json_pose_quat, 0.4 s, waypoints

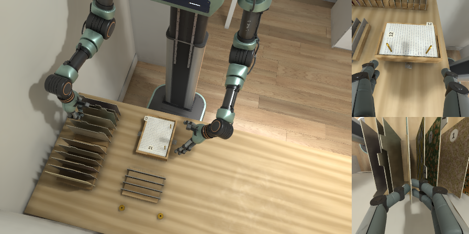R 479 -308 163, -4 3 -100, 100 9 -4, 0, tips 0 -9 144, 12 7 146, -12 7 146. L 404 147 81, 6 -61 -79, -100 -9 0, 126, tips 0 75 145, 12 -74 147, -12 -74 147. Base. Camera 854 205 1245, -42 -9 -90, -32 95 5
{"right": {"position": [0.479, -0.308, 0.163], "rotation": [0.027, -0.676, -0.737, 0.004], "gripper": 0.000, "thumb": [0.000, -0.009, 0.144], "index": [0.012, 0.007, 0.146], "middle": [-0.012, 0.007, 0.146]}, "left": {"position": [0.404, 0.147, 0.081], "rotation": [0.220, 0.698, -0.637, 0.241], "gripper": 0.126, "thumb": [0.000, 0.075, 0.145], "index": [0.012, -0.074, 0.147], "middle": [-0.012, -0.074, 0.147]}, "base": [0.000, 0.000, 0.000]}

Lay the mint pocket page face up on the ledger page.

{"right": {"position": [0.476, -0.188, 0.215], "rotation": [0.210, -0.661, -0.704, -0.156], "gripper": 0.001, "thumb": [0.000, 0.013, 0.131], "index": [0.012, -0.010, 0.137], "middle": [-0.012, -0.010, 0.137]}}
